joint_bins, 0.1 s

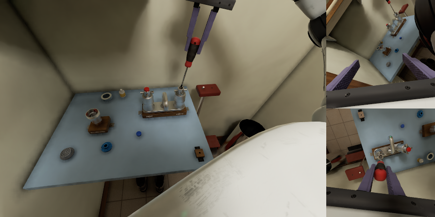R joints 116 59 -84 86 -74 111 -101, 466 -348 322, 8 11 -99, 72 69 13, 31. L joints -10 39 100 141 -43 110 -43, 205 315 331, 70 -60 -38, -68 -42 -60, 128. Torso joints 350. Base. Head -30 48. Camera 138 -40 498, 58 -33 -74, -50 -87 0

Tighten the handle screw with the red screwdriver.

128 128 127 128 128 127 160 54 128 128 128 128 128 128 128 255 128 128 128 128 128 128
